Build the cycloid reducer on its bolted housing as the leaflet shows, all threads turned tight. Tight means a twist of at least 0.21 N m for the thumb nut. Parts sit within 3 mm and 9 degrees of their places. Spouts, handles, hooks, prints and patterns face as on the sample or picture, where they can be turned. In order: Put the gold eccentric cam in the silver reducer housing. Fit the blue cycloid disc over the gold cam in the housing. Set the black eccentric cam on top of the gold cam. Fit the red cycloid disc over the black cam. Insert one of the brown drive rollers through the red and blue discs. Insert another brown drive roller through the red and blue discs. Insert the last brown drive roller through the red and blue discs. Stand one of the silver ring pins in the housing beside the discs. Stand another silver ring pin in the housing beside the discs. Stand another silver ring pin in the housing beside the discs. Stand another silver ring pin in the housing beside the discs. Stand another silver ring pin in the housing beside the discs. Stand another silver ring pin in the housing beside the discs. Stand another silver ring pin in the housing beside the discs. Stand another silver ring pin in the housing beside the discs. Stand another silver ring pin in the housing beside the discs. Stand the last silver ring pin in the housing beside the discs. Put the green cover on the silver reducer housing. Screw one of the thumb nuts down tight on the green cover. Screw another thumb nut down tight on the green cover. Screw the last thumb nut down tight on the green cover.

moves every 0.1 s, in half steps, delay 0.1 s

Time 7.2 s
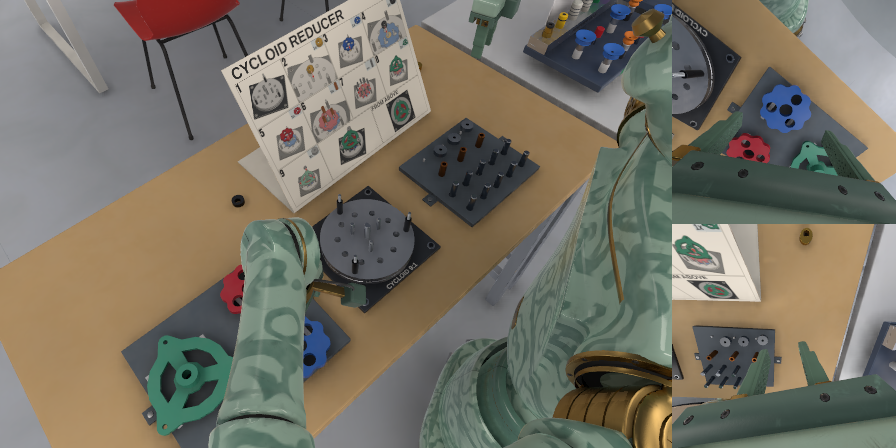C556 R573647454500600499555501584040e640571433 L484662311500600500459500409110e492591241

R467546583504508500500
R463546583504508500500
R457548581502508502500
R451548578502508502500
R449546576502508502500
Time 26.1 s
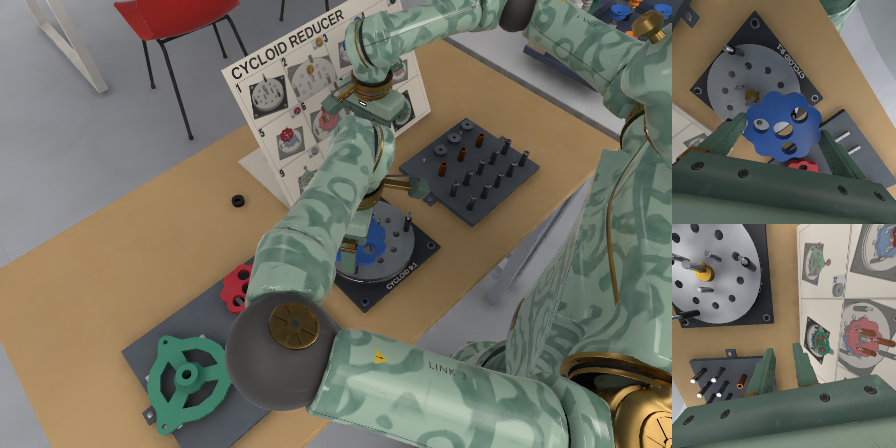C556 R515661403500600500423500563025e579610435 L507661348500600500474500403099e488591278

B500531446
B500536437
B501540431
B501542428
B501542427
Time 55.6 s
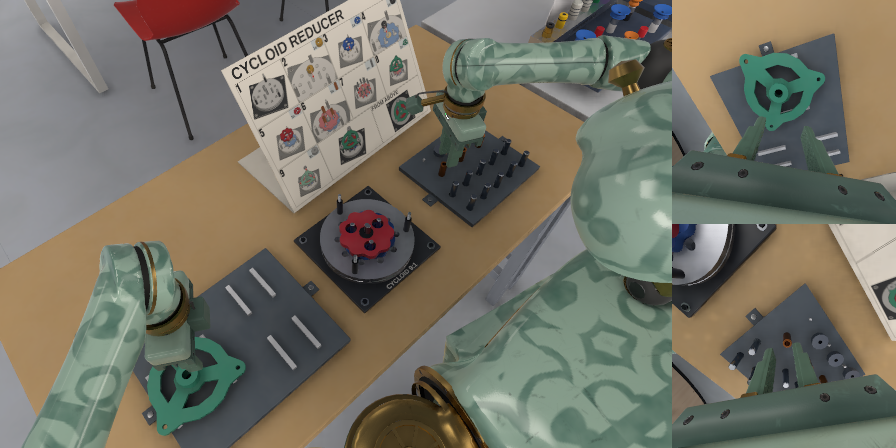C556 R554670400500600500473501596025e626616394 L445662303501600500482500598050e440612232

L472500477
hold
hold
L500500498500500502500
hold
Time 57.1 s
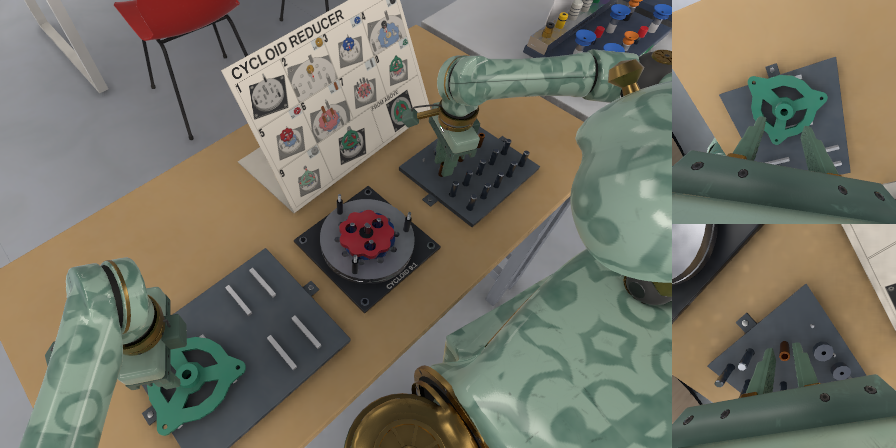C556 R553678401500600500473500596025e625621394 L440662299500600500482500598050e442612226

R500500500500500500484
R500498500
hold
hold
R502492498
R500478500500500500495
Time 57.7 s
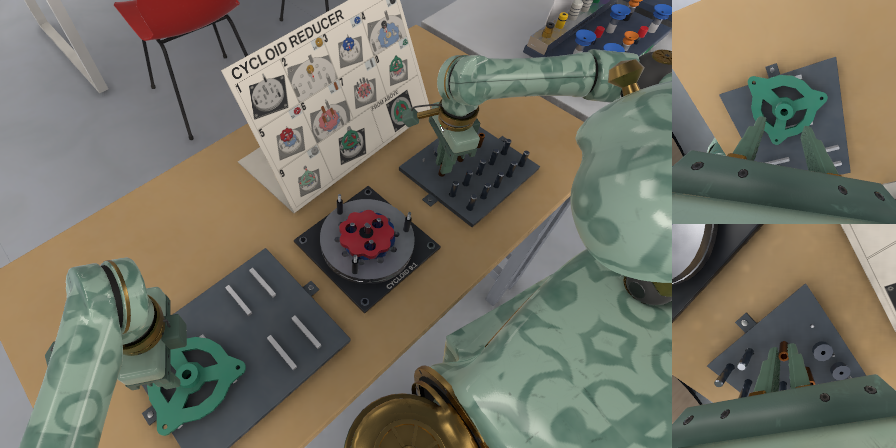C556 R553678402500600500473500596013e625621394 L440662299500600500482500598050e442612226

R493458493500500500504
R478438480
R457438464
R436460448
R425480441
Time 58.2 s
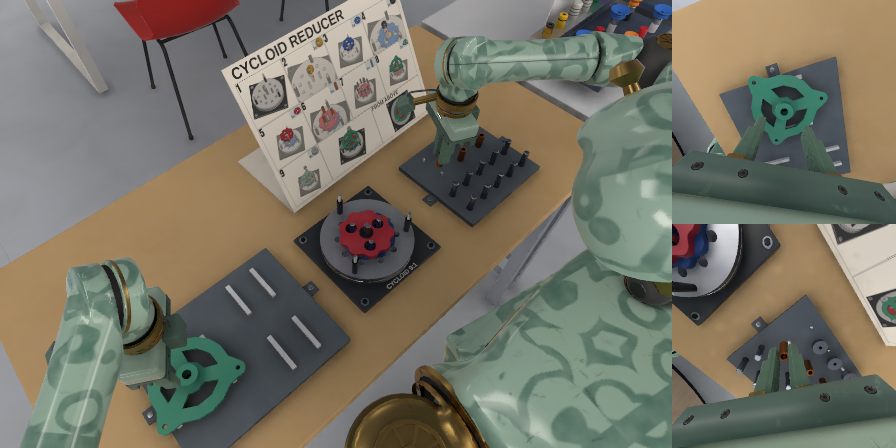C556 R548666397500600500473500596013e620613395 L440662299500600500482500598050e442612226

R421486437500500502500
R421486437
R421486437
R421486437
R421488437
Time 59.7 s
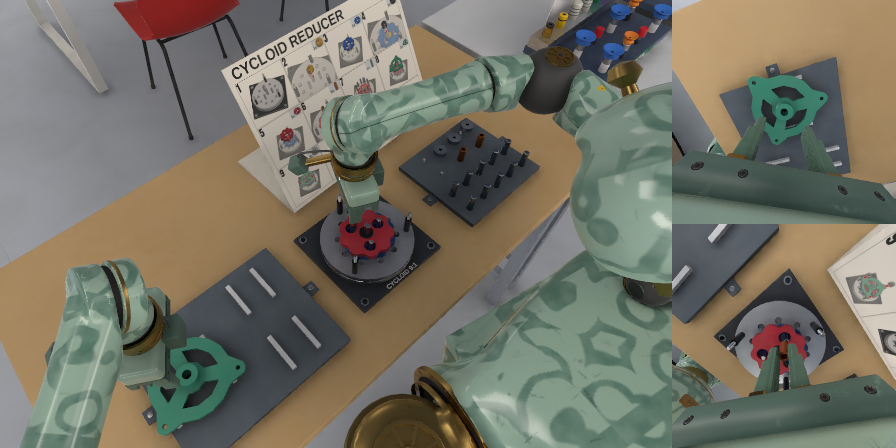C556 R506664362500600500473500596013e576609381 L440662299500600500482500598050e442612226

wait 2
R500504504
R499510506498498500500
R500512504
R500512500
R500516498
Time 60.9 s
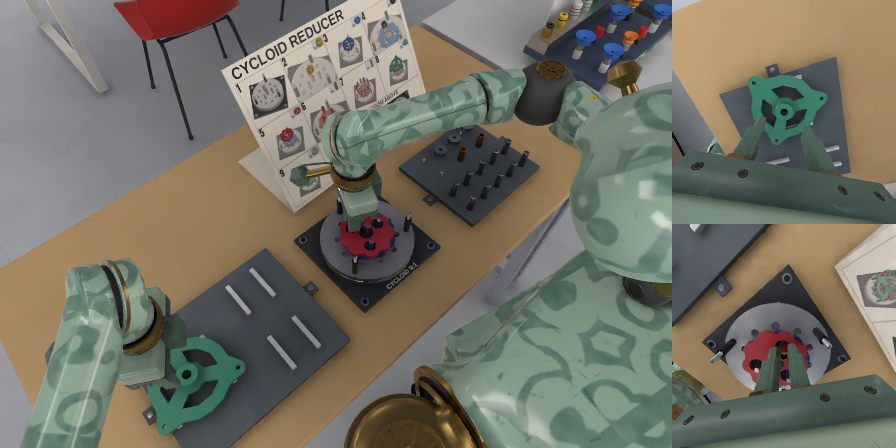C556 R505673363500600499472501596013e576614381 L440662299500600500482500598050e442612226

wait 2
R502500500
hold
R502500500500500500510
R502500500500500500508
hold
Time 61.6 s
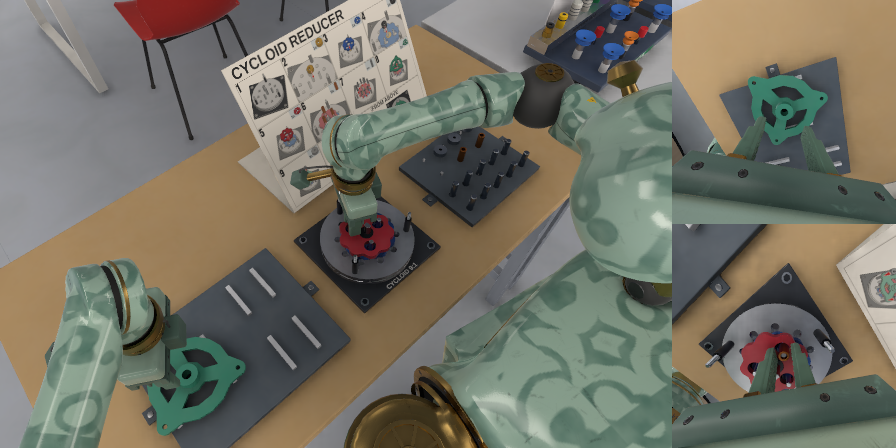C556 R506674363500600499472501596023e576616381 L440662298500600500482500598050e442612226

R500498498
R500496498
R500484498
R504468502500500500504
R519450514
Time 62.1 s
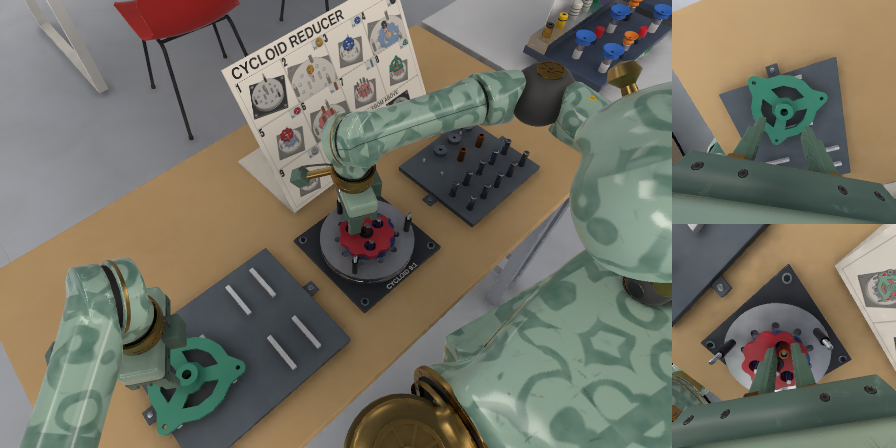C556 R506672363500600499472501596024e576615381 L440662299500600500482500598050e442612226

R538442529
R560462547500498500500
R575488559500496500500
R583500564
R583502564500498498500
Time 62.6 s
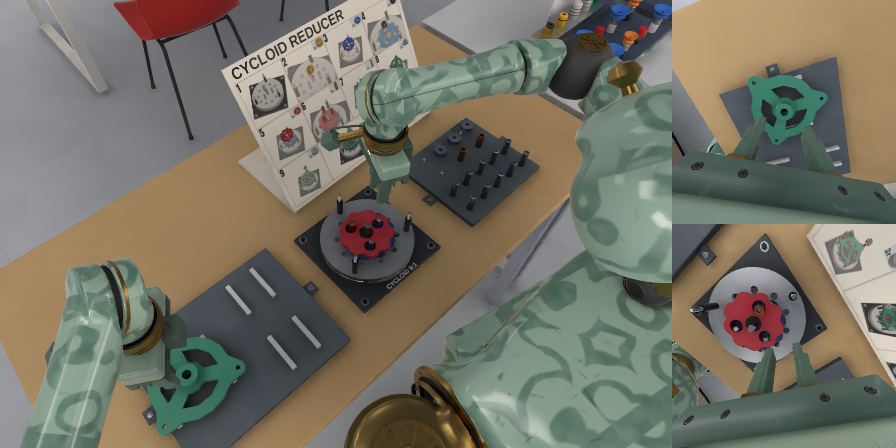C556 R520663375499600500470500595025e589608388 L440662299500600500482500598050e442612226

R583504562500496498500
R583508562
R583510564500496498500
R583510564e580522505
R581510563500498500500
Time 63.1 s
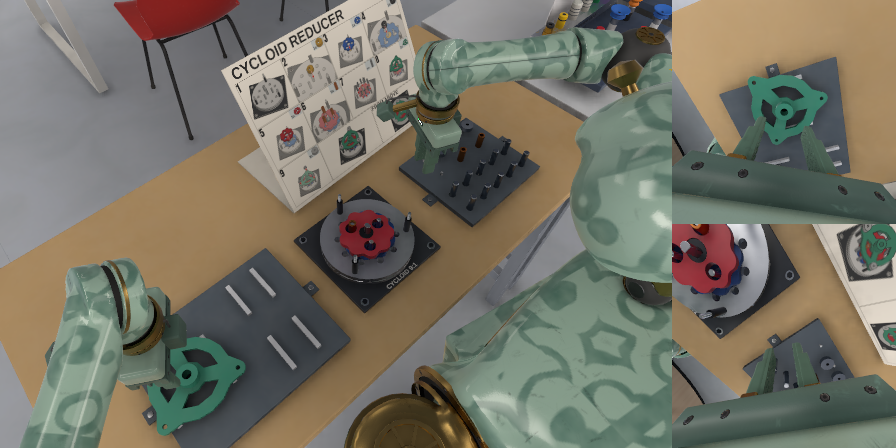C556 R542665393500600500467500594025e613611394 L440662299500600500482500598050e442612226

R581512561500498500500
R579512559500496498500
R571512556
R549518538
R526520518
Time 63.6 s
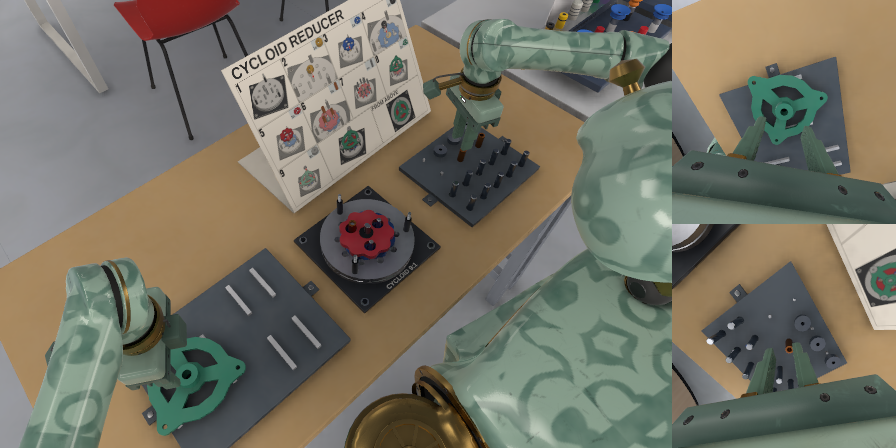C556 R563668410500600499465500594025e632616394 L440662299500600500482500598050e442612226

R510514505
hold
hold
hold
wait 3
R500508500500498500500
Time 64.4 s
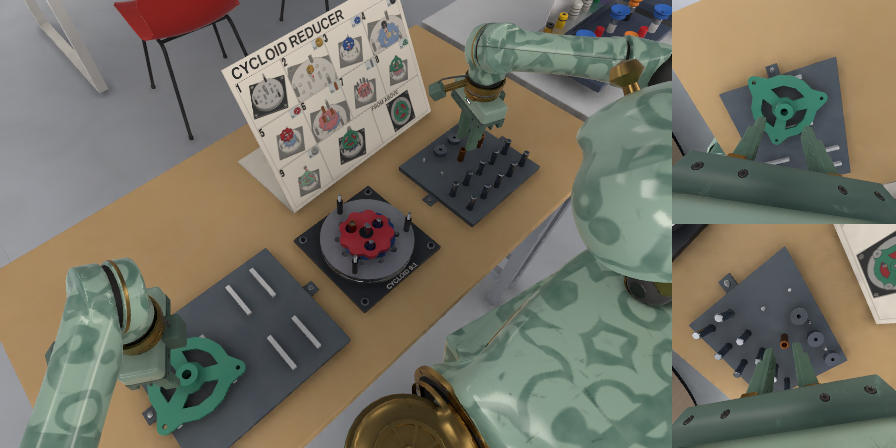C556 R564671411500600500465500594025e635618393 L440662299500600500482500598050e442612226

R500518500
R500526500
R500526500502500500500
R500522500
R500518498
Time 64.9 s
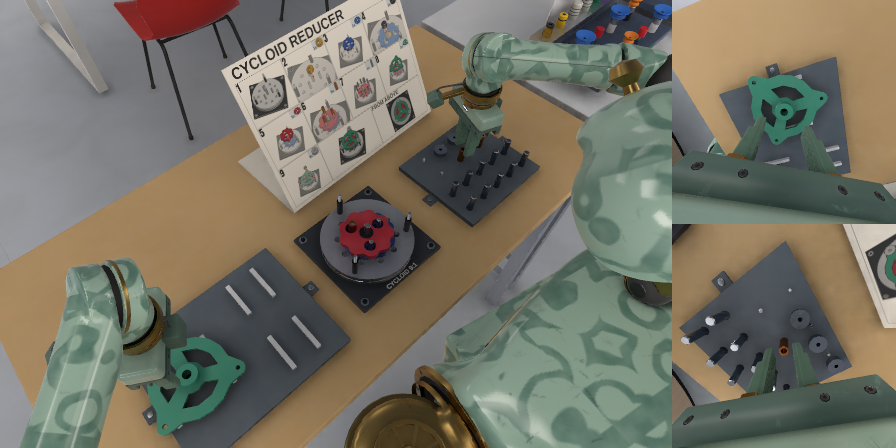C556 R564676412500600500464500593025e635621393 L440662299500600500482500598050e442612226

R500510498
hold
hold
R502498500500500500484
hold
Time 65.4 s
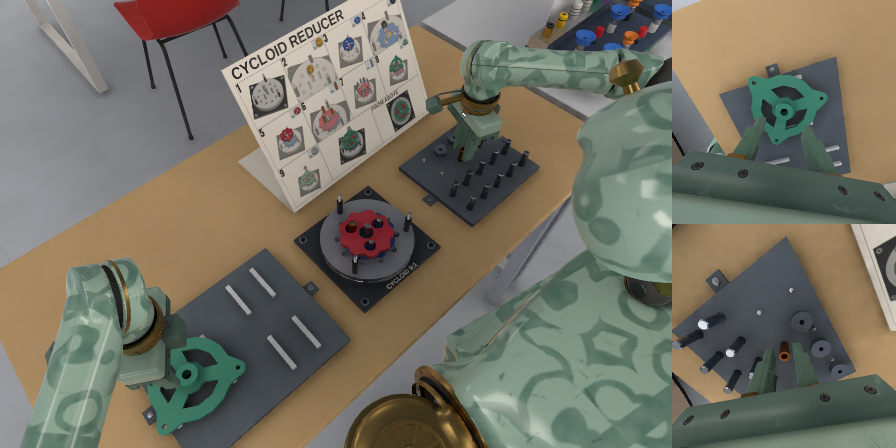C556 R564678411500600500464500593025e634622393 L440662299500600500482500598050e442612226

hold
hold
R500496498500500500495
R500482498500500500504
R496468496
R478456476500490500500
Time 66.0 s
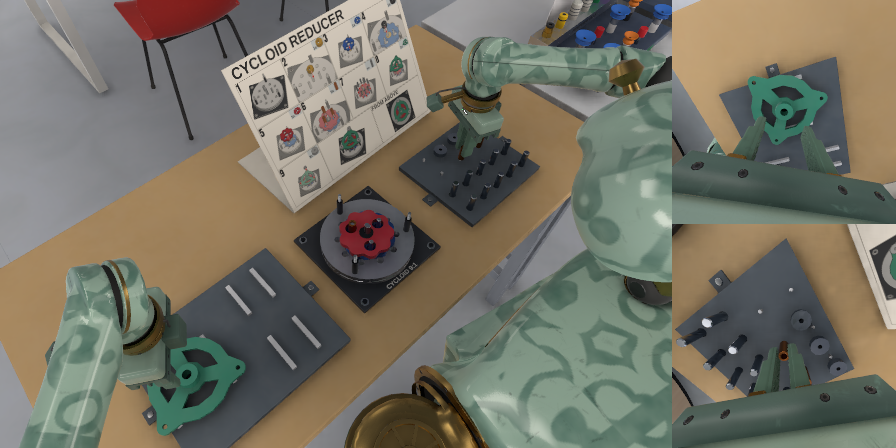C556 R564676411500600500464500593013e635621393 L440662299500600500482500598050e442612226

R456452452500480500500
R440456434500474500500
R434466426498472500500
R432470424498470500500
R430470424500470502500
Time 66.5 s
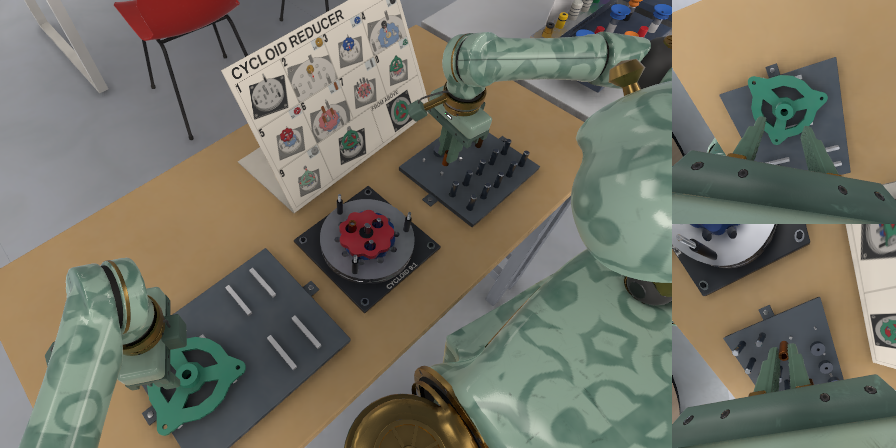C556 R551665396500600500445500584013e625615395 L440662299500600500482500598050e442612226

R430470424500470502500
R431474422500468500500
R431478422500468500500
R431484422498470502500
R431488422498470502500e418502479
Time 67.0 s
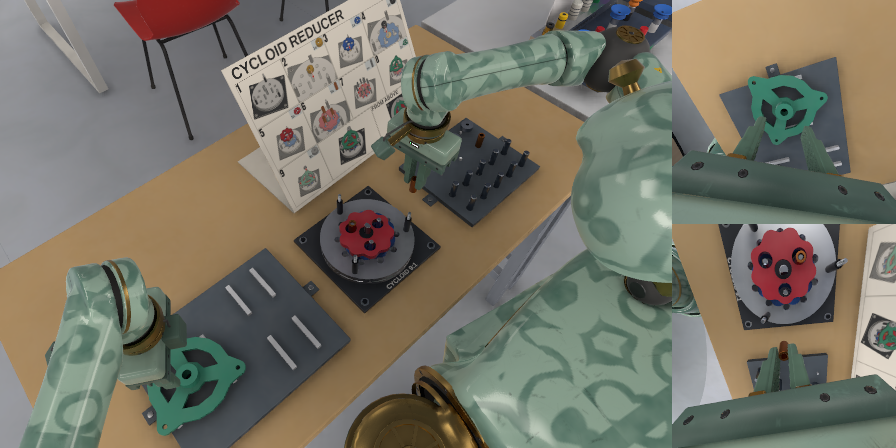C556 R531658374500600501423500564013e603609393 L440662299500600500482500598050e442612226

R431496422500468500500
R434510428500470500500
R443522437500474502500
R467532461500484502500
R489534487
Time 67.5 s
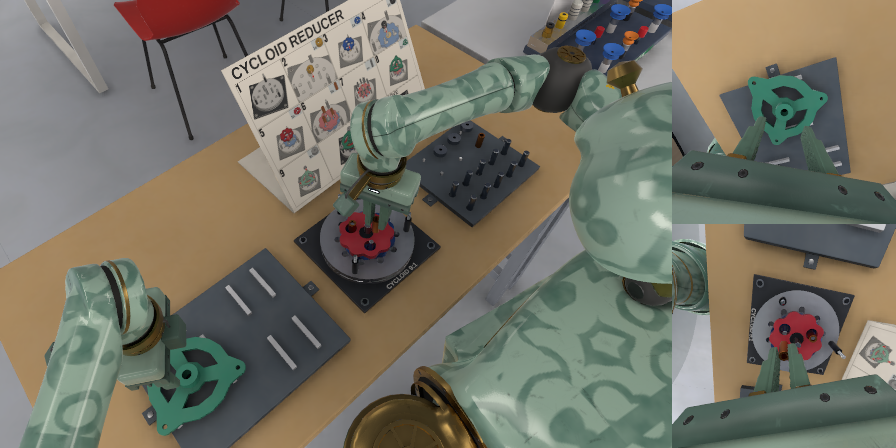C556 R514661354501600500409500541013e581611385 L440662298500600500482500598050e442612226

R500520500
R502506500
hold
hold
hold
hold
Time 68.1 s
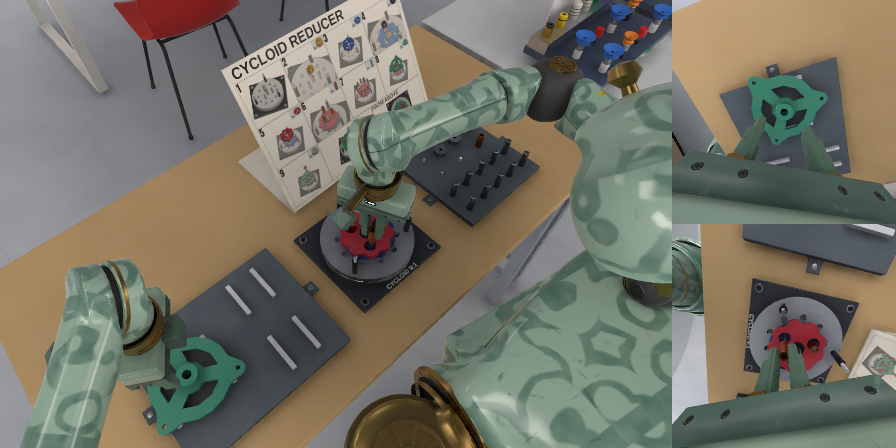C556 R514665354500600500408500540013e580615384 L440662299500600500482500598050e442612226

hold
R500506500
R500512500
R500516500
R502518500
R502524500500500498500
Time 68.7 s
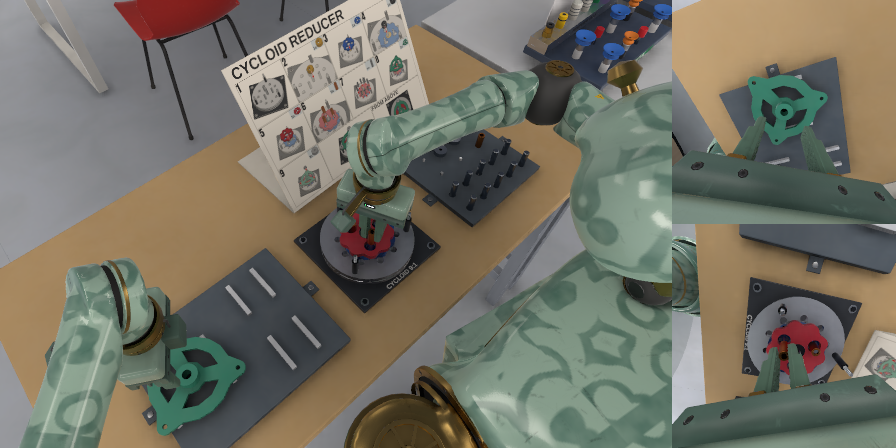C556 R514667354500600500408500540013e580617384 L440662299500600500482500598050e442612226

R502530500
R500528498500500500500
R500518498e502522498
R502508500
hold
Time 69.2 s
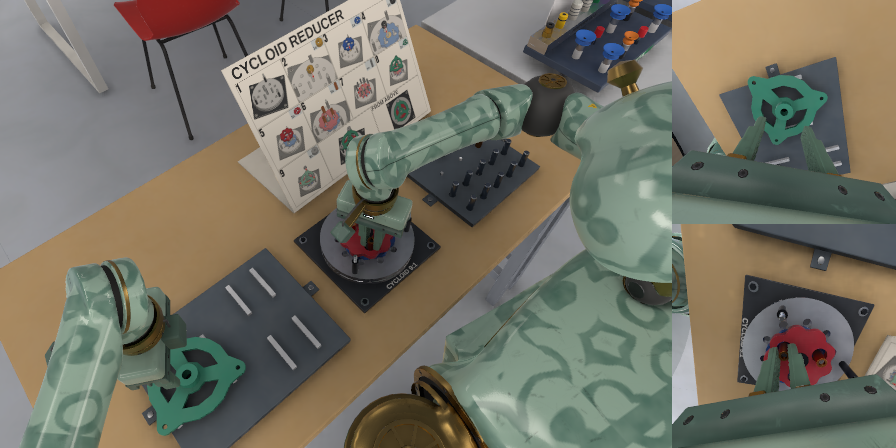C556 R514674354501600500408501540013e580622383 L440662299500600500482500598050e442612226

hold
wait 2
R500500500500500500510
R500500500500500500508
hold
hold
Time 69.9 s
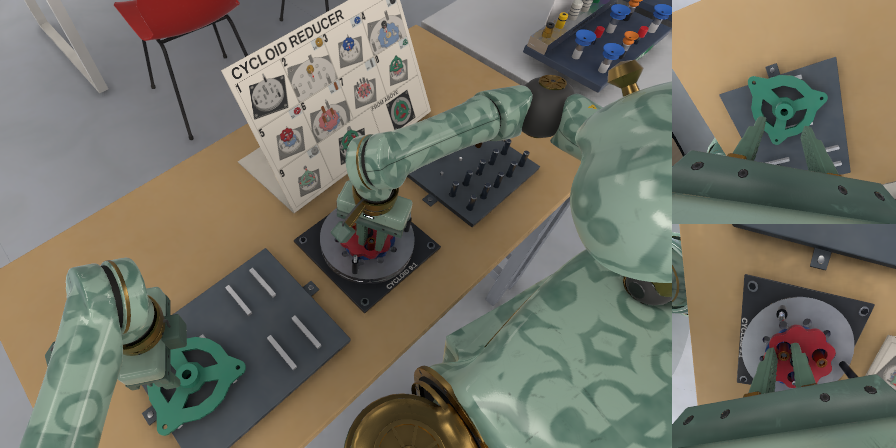C556 R514674354501600500408501540021e580623383 L440662299500600500482500598050e442612226

R502490498
R502474498
R511458511500500500504
R528444529
R546452548
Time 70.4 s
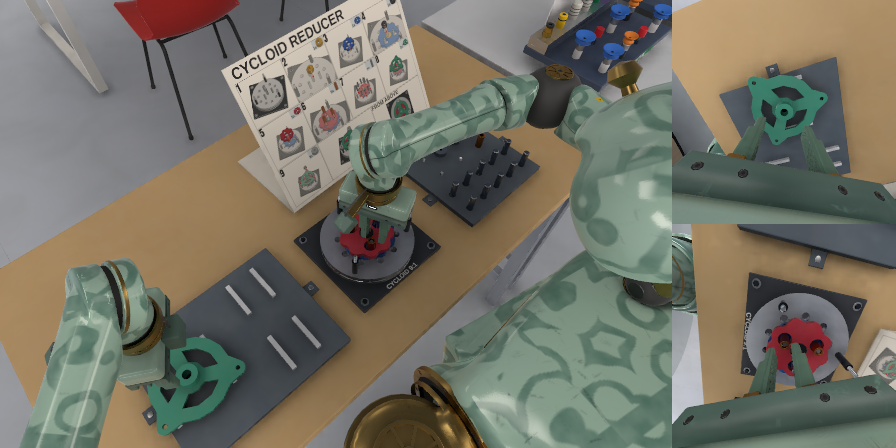C556 R516667356501600500408501540025e581619384 L440662298500600500482500598050e442612226

R562476566
R574494575
R576502577500502500500e588516526
R574502577
R574504577
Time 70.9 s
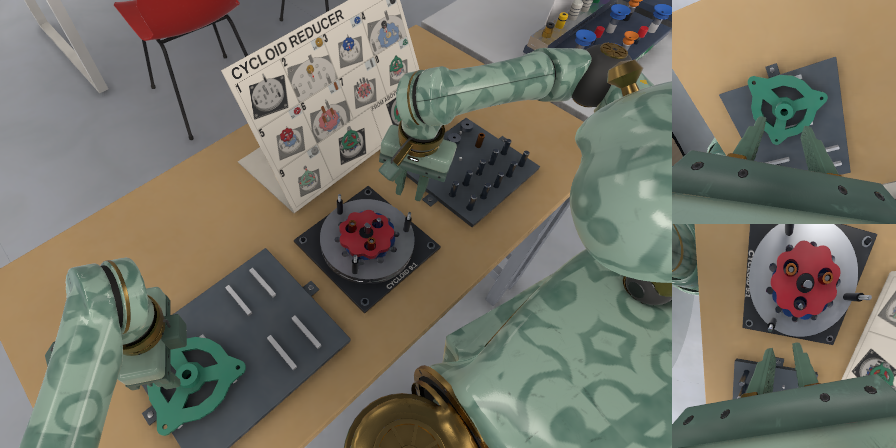C556 R533663375500600500409500541025e601616392 L440662299500600500482500598050e442612226

R574506577
R576508577
R576508577
R574508575
R574510575
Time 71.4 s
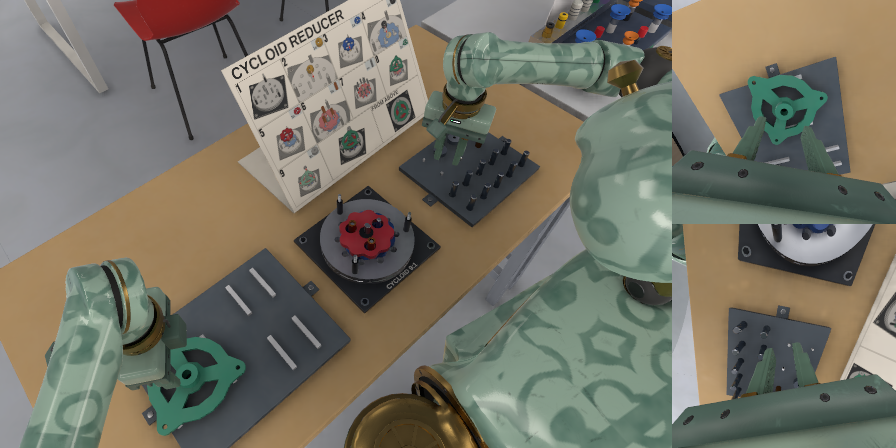C556 R553665397500600500409500541025e624619394 L440662299500600500482500598050e442612226

R574510577e555518489
R572510575e547518488
R570510572
R557514559
R535518535
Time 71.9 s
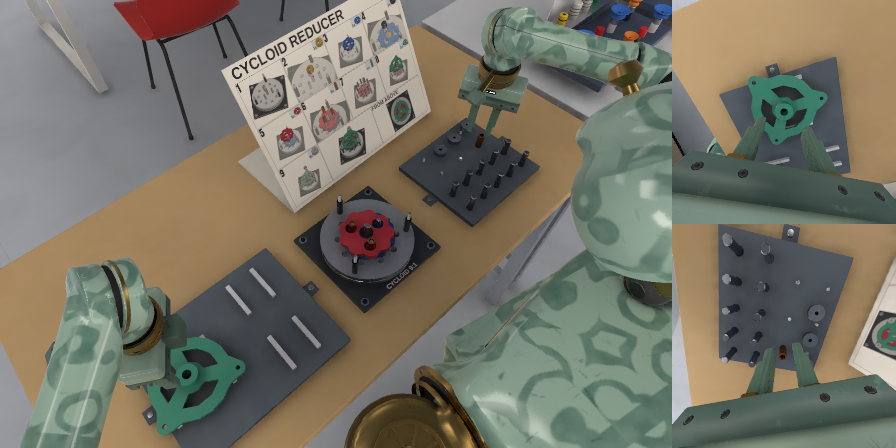C556 R573668418499600499409500541025e639623392 L440662299500600500482500598050e442612226

R515516515
R504508504
hold
hold
hold
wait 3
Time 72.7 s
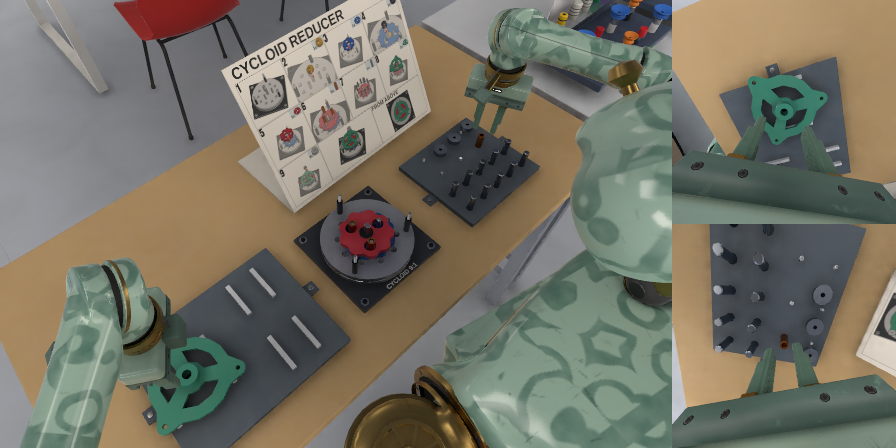C556 R576671421500600500409500541025e641625391 L440662299500600500482500598050e442612226

R500508498
R500520498
R500526500
R500526500
R500522500
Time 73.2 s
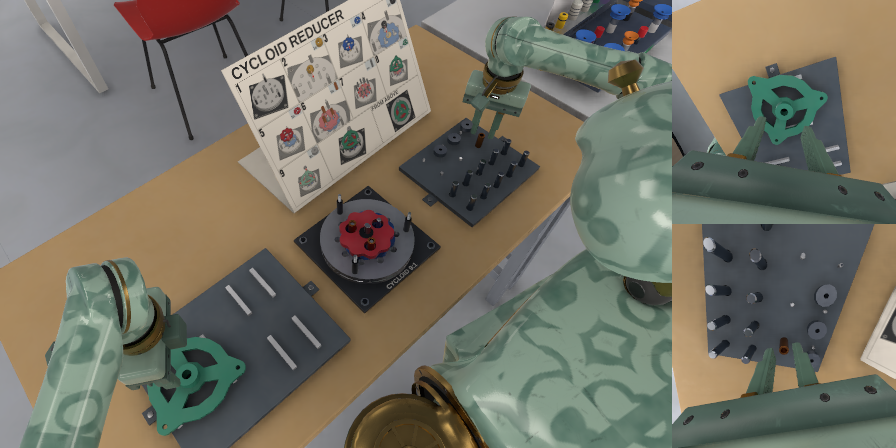C556 R575675421500600500409500541025e641627390 L440662299500600500482500598050e442612226

R500516500
R500510498
hold
hold
R502498500500500500484
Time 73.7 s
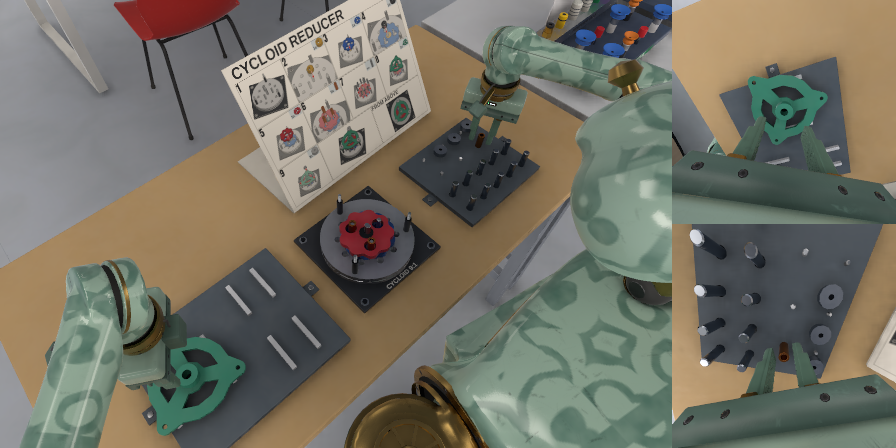C556 R575679421500600500409500541025e641630390 L440662299500600500482500598050e442612226

hold
hold
R500498500
R500496500500500500495
R500482498500500500504
R495466493
